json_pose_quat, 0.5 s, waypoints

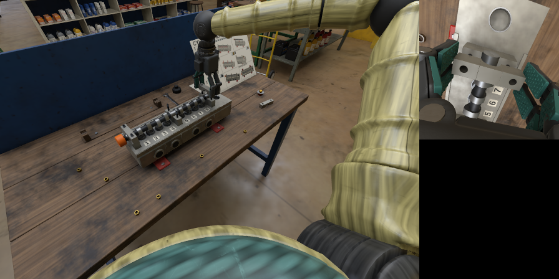R 750 -277 170, 1 0 -100, -94 -34 -1, 85. Base. Camera 124 -32 571, 63 -26 -73, -38 -92 0
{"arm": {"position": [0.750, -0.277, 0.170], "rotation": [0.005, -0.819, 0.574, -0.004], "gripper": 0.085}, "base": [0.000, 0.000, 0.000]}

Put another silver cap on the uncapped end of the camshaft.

{"arm": {"position": [0.750, -0.276, 0.159], "gripper": 0.079}}
